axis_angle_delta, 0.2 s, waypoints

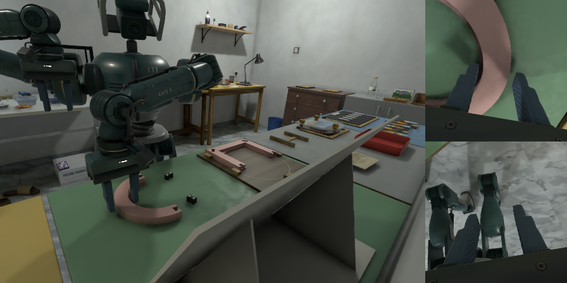R 260 -210 184, 0 0 -100, 0 -100 0, 41. L 522 -60 27, 0 0 -100, 37 -93 0, 42. Base. Camera 964 -37 337, -86 36 -36, 36 93 6

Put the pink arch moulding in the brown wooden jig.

right position: 0.0 0.1 0.0
left position: 0.0 0.0 -0.2; rotation: -0.10 -0.12 -0.99 0.5
base: 0.0 0.0 0.0
